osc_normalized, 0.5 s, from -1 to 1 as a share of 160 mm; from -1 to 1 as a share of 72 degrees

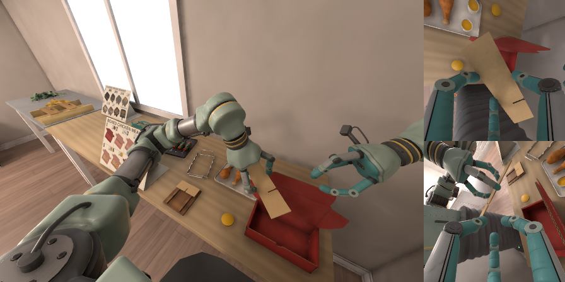R 464 -70 364, -43 73 -53, 27 -46 -85, 29, tips 0 -23 147, 20 11 146, -20 11 146. L 434 82 310, 22 -39 -89, 58 -68 44, 62, tips 0 43 146, 32 -19 146, -31 -19 146. Base. Head 30 35. Camera 104 44 663, 71 41 -58, 50 -87 0

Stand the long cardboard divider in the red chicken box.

[0.000, -0.006, 0.000, 0.000, 0.000, 0.000, 0.58, 0.000, 0.000, 0.000, 0.000, 0.000, 0.000, 0.000, 0.000, 0.000, 0.053, -0.303, 0.077, -0.016, -0.059, -0.069, 0.35, 0.000, 0.000, 0.000, 0.000, 0.000, 0.000, 0.000, 0.000, 0.000, 0.000, 0.000, 0.000, 0.000, 0.000]
